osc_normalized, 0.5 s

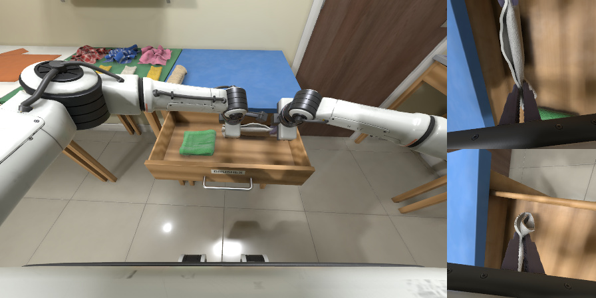R 598 -205 733, 53 -2 -85, -85 4 -53, 9. L 607 -34 735, 53 -3 -85, -85 3 -53, 8. Base. Head 0 52. Camera 145 0 1179, 62 0 -78, 0 -100 0

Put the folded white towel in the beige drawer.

[-0.124, 0.003, -0.123, 0.000, 0.000, 0.000, 0.92, -0.127, 0.006, -0.115, 0.000, 0.000, 0.000, 0.90, 0.000, 0.000, 0.000, 0.000, 0.000]
